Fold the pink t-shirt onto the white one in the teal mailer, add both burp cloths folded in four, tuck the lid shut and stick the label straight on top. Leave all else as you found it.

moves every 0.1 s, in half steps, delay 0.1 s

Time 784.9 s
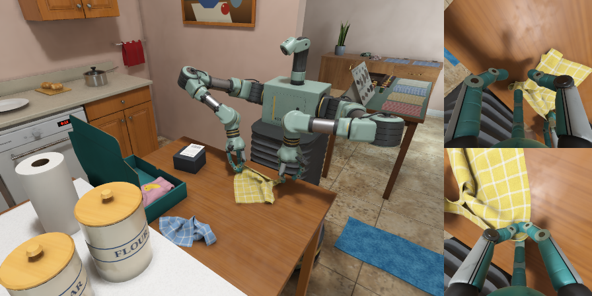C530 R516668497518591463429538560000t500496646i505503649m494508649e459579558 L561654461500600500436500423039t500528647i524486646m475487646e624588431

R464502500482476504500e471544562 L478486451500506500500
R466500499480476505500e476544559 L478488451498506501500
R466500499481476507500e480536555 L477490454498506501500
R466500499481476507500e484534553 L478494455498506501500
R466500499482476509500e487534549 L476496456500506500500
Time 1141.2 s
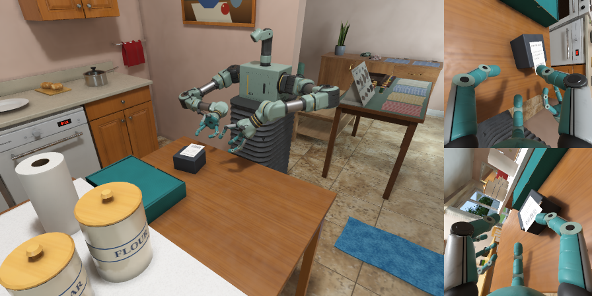C530 R473646549461515409509599512069t500457647i537521647m463522647e442636647 L503641510425566501434425502069t500543646i537479646m463479646e615594527

hold
hold
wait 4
R498496505
hold
hold
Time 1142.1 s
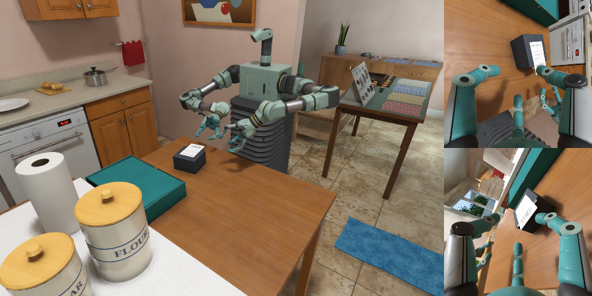C530 R473647549460518410507598516069t500457647i537521647m463522647e443637646 L503641510425566502434425502069t500543646i537479646m463479646e615594527

hold
hold
R499502503498500501500t500509500i492496500m507495500
R498508501t500513500i489494500m510494500
R497516499496500502500t500513500i489494500m510494500
R496520496495500503500t500509500i490494500m511494500
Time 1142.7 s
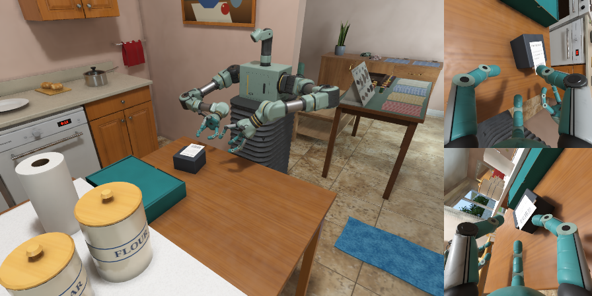C530 R473648549460517410507599515052t500467647i529517647m470518647e442638647 L503641510425566501434425502069t500543646i537479646m463479646e615594527

R496524493493500504500t500507500i495497500m504497500
R496524491493500504500i496497500m505497500
R495522489493500504500t500504499i496498499m503498499
R494522487493500504500t500507497i491495496m509495497
R492520484491500504500t500500499i499500500m502499500
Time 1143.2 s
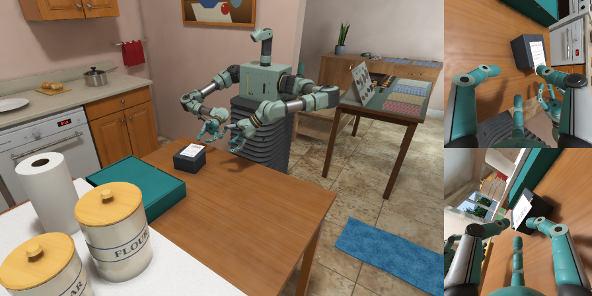C530 R472653547459512410505599511032t500476647i521512647m478512646e444641647 L503641510425566501434425502069t500543646i537479646m463479646e615594527

R491518482490500503500
R490514480493500504500t500497501
R490512480493500504500
R489508479493500504500
R489506479
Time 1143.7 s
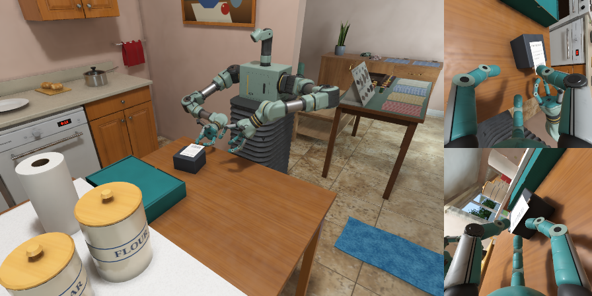C530 R470657543459506409502600506031t500476646i520512647m480512646e445643646 L503641510425566501434425502069t500543646i537479646m463479646e615594527

R488502477496500500500
R488500477
R487498475498500501500
R488498477
R490498480
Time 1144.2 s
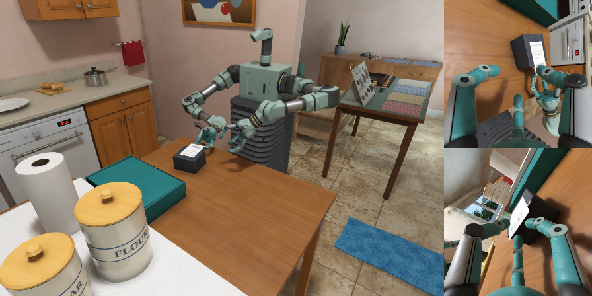C530 R467658537459503409501600503031t500476646i520512647m480512646e446643644 L503641510425566501434425502069t500543646i537479646m463479646e615594527

R493496486
R494496492
hold
hold
hold
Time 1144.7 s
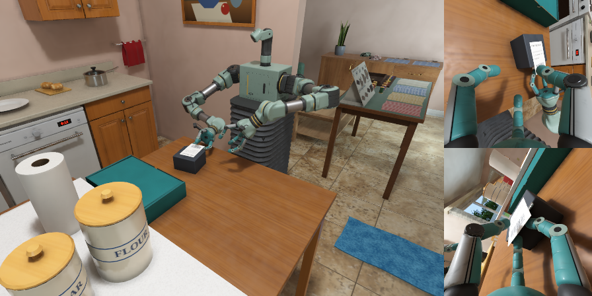C530 R466658535459503409501600503031t500476646i520512647m480512646e447642642 L503641510425566502434425502069t500543646i537479646m463479646e615594527

Rt500503500i496497500m503498500
Rt500504500i495497500m504498500
Rt500504500m504498500
Rt500504500i495497500m504498500
Rt500504500i495497500m504498500
Rt500504500i495497500m504498500
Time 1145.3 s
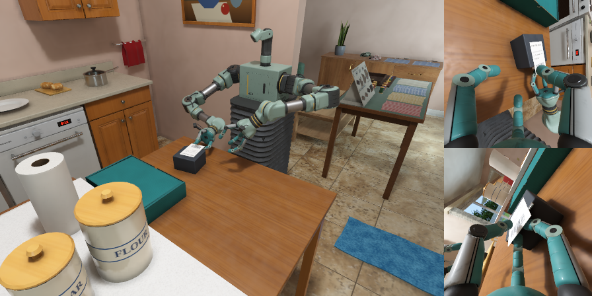C530 R466658535459503409501600503020t500482646i515508647m484509647e447642642 L503641510425566501434425502069t500543646i537479646m463479646e615594527

Rt500504500i495497499m504497500
Rt500504500i495497499m504497500
Rt500504500i495497500m504497500
Rt500504500m505498500
Rt500504500i496498500m505498500
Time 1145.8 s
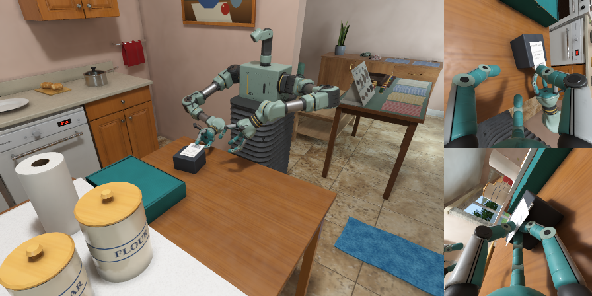C530 R466658535459503409501600503006t500488646i508504647m490505647e447642642 L503641510425566502434425502069t500543646i537479646m463479646e615594527

Rt500504501i496498500m505497500
Rt500501500i498499499m502499499
Rt500505496i491495494m508495494
Rt500511493i484491489m515492490
Rt500515491i480488485m518490486
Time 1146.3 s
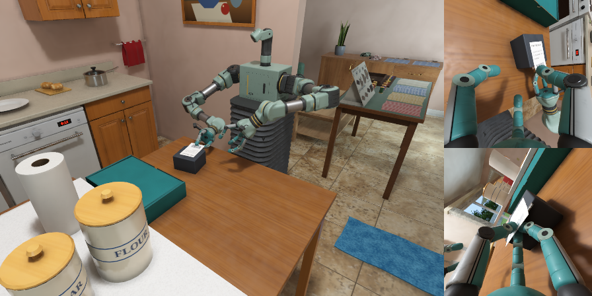C530 R466658535459503409501600503000t500490646i506503647m494503646e447642642 L503641510425566502434425502069t500543646i537479646m463479646e615594527

Rt500514492m518490487
hold
Rt500513493
hold
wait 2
R502494504504500498500
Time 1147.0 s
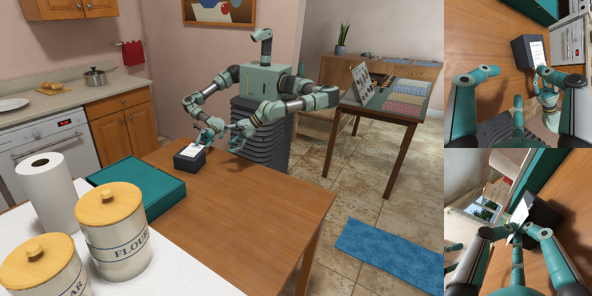C530 R466658534459503409501600503000t500491646i505503646m494503645e447642642 L503641510425566502434425502069t500543646i537479646m463479646e615594527

R502490504507500496500
R501484502513500494500
R501480502518500491500
R500478500520500490500e489456487
R499478498521500489500
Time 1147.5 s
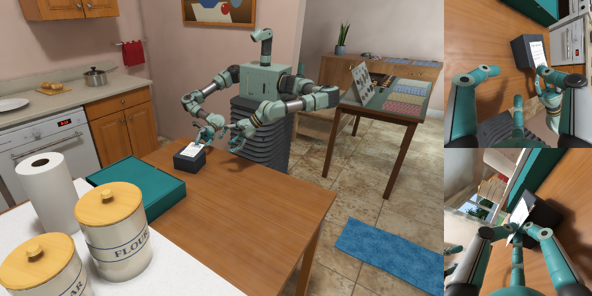C530 R466656534459512410505599511000t500491646i505502646m494503645e446639641 L503641510425566502434425502069t500543646i537479646m463479646e615594527

R499478498521500492500
R499478498521500492500
R499478498521500492500
R498476496518500491500
R498478496518500491500
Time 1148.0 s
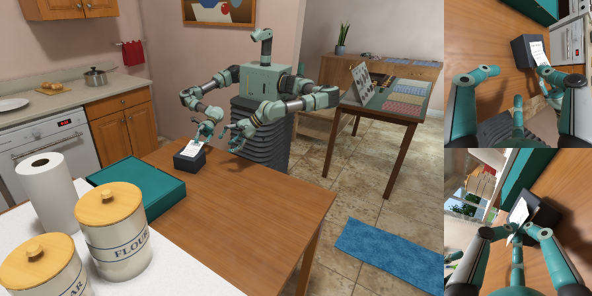C530 R465653534460527413511596525000t500491646i505502646m494503645e444630639 L503641510425566502434425502069t500543646i537479646m463479646e615594527

R497478499516500492500
R498480501514500493500
R498484501511500495500
hold
hold
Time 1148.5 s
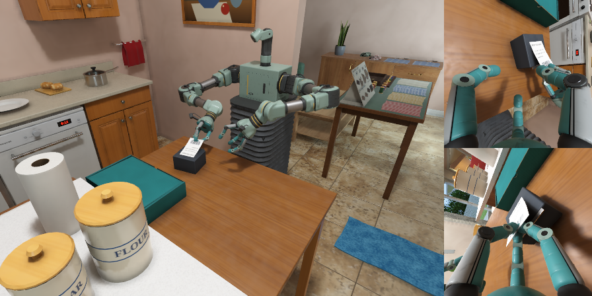C530 R465650533462538416516593534000t500491646i505502646m494503645e443623637 L503641510425566502434425502069t500543646i537479646m463479646e615594527

hold
hold
R501492502502500499500
R500488500
R499480498504500498500
R498476496504500498500
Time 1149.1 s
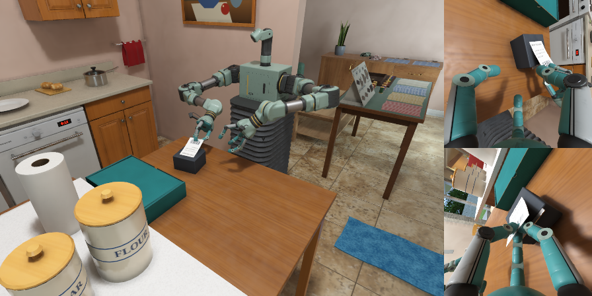C530 R465649533462539416516592536000t500491646i505502646m494503645e443621637 L503641510425566502434425502069t500543646i537479646m463479646e615594527

R497472495505500497500
R497470495505500497500
R496468497
R496470497502504499500
R496472500500506500500
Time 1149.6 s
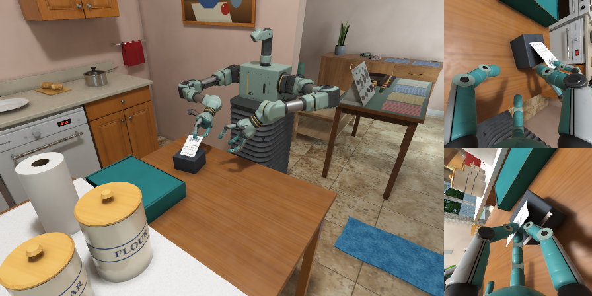C530 R465644531462542418518591539000t500491646i505502646m494503645e444616635 L503641510425566502434425502069t500543646i537479646m463479646e615594527

R496470500498508501500
R494470501498510501500
R494470501498510501500
R492472502496512502500
R492470502496512502500
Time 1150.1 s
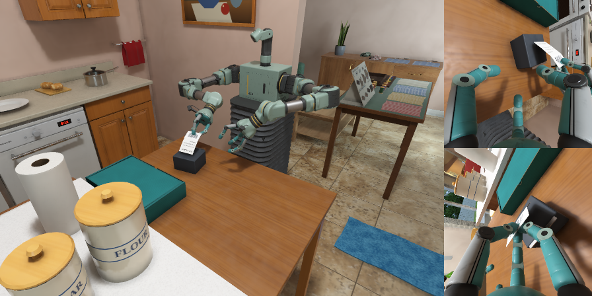C530 R463639531458542420520591537000t500491646i505502646m494503645e445613633 L503641510425566501434425502069t500543646i537479646m463479646e615594527

R492472502496512502500
R492470502496514502500
R492472502495516503500
R492472502496516504500
R493476504497514504500
